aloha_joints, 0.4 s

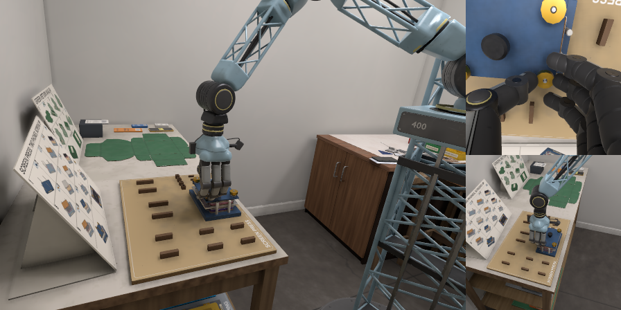R joints 58 58 30 99 -47 36 -80, 606 -400 93, 1 0 -100, 17 98 0, 18, tips 0 -19 175, 30 12 175, 0 22 179, -30 12 175. Torso joints 715. Camera 1022 241 472, -58 -75 -32, -81 58 9
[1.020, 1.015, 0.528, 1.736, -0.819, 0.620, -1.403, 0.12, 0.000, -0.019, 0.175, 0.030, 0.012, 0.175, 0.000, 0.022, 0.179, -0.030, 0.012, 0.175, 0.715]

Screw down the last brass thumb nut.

[0.891, 0.966, 0.353, 1.738, -0.590, 0.538, -0.728, 0.02, 0.000, -0.007, 0.170, 0.030, 0.013, 0.176, 0.000, 0.009, 0.175, -0.030, 0.011, 0.175, 0.715]
